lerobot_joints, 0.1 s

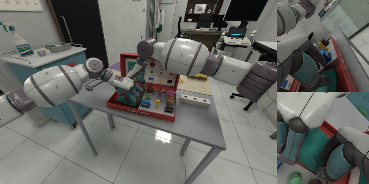R joints 123 34 -82 89 88 -77 -15, 812 -70 56, -5 -31 -95, 36 88 -31, 27, tips 21 34 153, 30 81 154, 6 81 154. L joints 108 38 -71 94 123 -60 -71, 727 -32 58, 7 -40 -92, 35 87 -35, 26, tips 21 -35 153, 30 -81 154, 6 -81 154. Torso joints 276. Base. Head -6 36. Camera 266 -9 440, 80 -9 -59, -11 -99 0
{"right_j1.pos": 122.5, "right_j2.pos": 33.6, "right_j3.pos": -81.8, "right_j4.pos": 88.5, "right_j5.pos": 87.9, "right_j6.pos": -76.7, "right_j7.pos": -15.4, "right_grip.pos": 22, "right_thumb_x.pos": 21.3, "right_thumb_y.pos": 34.2, "right_thumb_z.pos": 153.4, "right_index_x.pos": 29.7, "right_index_y.pos": 81.2, "right_index_z.pos": 154.3, "right_middle_x.pos": 5.8, "right_middle_y.pos": 81.3, "right_middle_z.pos": 154.4, "left_j1.pos": 108.3, "left_j2.pos": 38.0, "left_j3.pos": -71.3, "left_j4.pos": 94.5, "left_j5.pos": 122.9, "left_j6.pos": -60.2, "left_j7.pos": -70.7, "left_grip.pos": 22, "left_thumb_x.pos": 21.2, "left_thumb_y.pos": -34.7, "left_thumb_z.pos": 153.1, "left_index_x.pos": 29.9, "left_index_y.pos": -81.3, "left_index_z.pos": 154.3, "left_middle_x.pos": 5.6, "left_middle_y.pos": -81.4, "left_middle_z.pos": 154.3, "t1.pos": 276.0, "forward.pos": 0.0, "left.pos": 0.0, "turn_left.pos": 0.0, "pan.pos": -6.1, "tilt.pos": 36.1}

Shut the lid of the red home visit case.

{"right_j1.pos": 124.7, "right_j2.pos": 34.2, "right_j3.pos": -80.7, "right_j4.pos": 89.1, "right_j5.pos": 89.5, "right_j6.pos": -79.0, "right_j7.pos": -14.7, "right_grip.pos": 22, "right_thumb_x.pos": 21.3, "right_thumb_y.pos": 34.3, "right_thumb_z.pos": 153.4, "right_index_x.pos": 29.6, "right_index_y.pos": 81.8, "right_index_z.pos": 154.9, "right_middle_x.pos": 5.9, "right_middle_y.pos": 81.3, "right_middle_z.pos": 153.8, "left_j1.pos": 112.0, "left_j2.pos": 39.0, "left_j3.pos": -71.6, "left_j4.pos": 95.8, "left_j5.pos": 123.5, "left_j6.pos": -60.0, "left_j7.pos": -66.1, "left_grip.pos": 22, "left_thumb_x.pos": 21.1, "left_thumb_y.pos": -34.5, "left_thumb_z.pos": 152.8, "left_index_x.pos": 30.2, "left_index_y.pos": -81.7, "left_index_z.pos": 154.6, "left_middle_x.pos": 5.6, "left_middle_y.pos": -81.2, "left_middle_z.pos": 154.1, "t1.pos": 276.3, "forward.pos": 0.1, "left.pos": -0.2, "turn_left.pos": 0.0, "pan.pos": -6.1, "tilt.pos": 36.1}
